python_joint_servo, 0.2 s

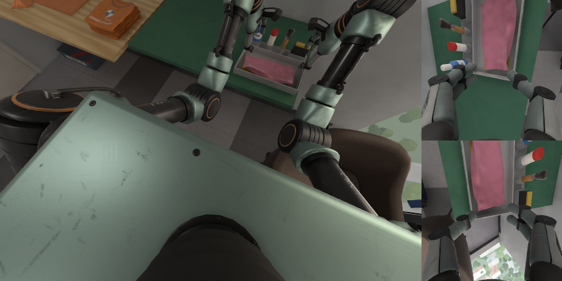R joints 47 -15 85 -4 -110 5, 659 -98 173, 37 17 -91, 93 1 38, 55, tips 0 -36 145, 12 35 146, -12 35 146. L joints 45 -15 89 -2 -109 5, 658 99 173, 41 -20 -89, -91 0 -42, 55, tips 0 37 145, 12 -35 147, -12 -35 147. Torso joints 631. Base. Camera 102 22 563, 28 14 -95, 43 -90 0
right.servo_j([0.829, -0.268, 1.492, -0.072, -1.922, 0.082])
right.gripper.move(0.055)
right.move_thumb(0.000, -0.036, 0.145)
right.move_index(0.012, 0.035, 0.146)
right.move_middle(-0.012, 0.035, 0.146)
left.servo_j([0.790, -0.259, 1.551, -0.041, -1.895, 0.079])
left.gripper.move(0.055)
left.move_thumb(0.000, 0.037, 0.145)
left.move_index(0.012, -0.035, 0.147)
left.move_middle(-0.012, -0.035, 0.147)
torso.move(0.631)
base.move(0.000, 0.000, 0.000)

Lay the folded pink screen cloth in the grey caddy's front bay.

finish()
